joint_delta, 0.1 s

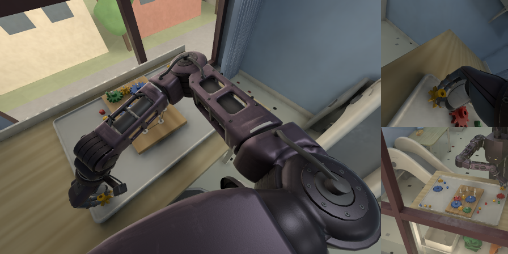R joints 84 3 -100 119 67 -48 20, 252 187 48, 0 0 -100, -21 98 0, 15, tips 12 23 105, 21 49 107, 6 52 106, -8 33 53, -17 33 48. Torso joints 546. Base. Camera 113 -28 492, 47 -21 -86, -41 -91 0

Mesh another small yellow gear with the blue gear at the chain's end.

R542548529519544493509485t501509498i498492497m500496498r500500499l500500498 T503 B500500500
